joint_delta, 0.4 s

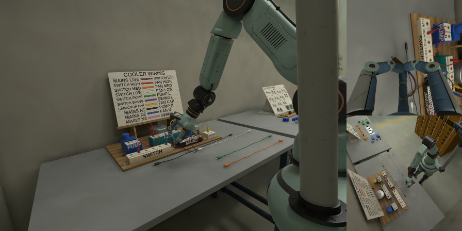R joints -7 26 126 107 21 -64, 475 153 933, 40 41 -82, 82 -56 13, 1, tips 0 -9 130, 7 1 134, -9 1 134. Torso joints 299. Base. Camera -175 567 1227, 82 -53 -22, -55 -83 -6

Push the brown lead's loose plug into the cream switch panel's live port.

R470523469670523197504t500509494i479491481m521492482 B500500500
